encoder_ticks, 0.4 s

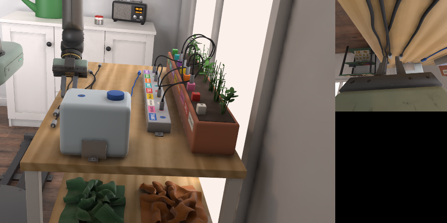R joints 5 40 13 141 -88 53 0, 356 -118 42, 4 -70 -71, 100 5 0, 23. Torso joints 517. Base. Camera 540 -1276 470, 12 92 -37, 99 -9 10
2105,2499,2194,3647,1047,2651,2045,23,517,0,0,2048

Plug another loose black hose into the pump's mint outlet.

2136,2516,2167,3649,977,2636,2062,23,517,0,0,2048
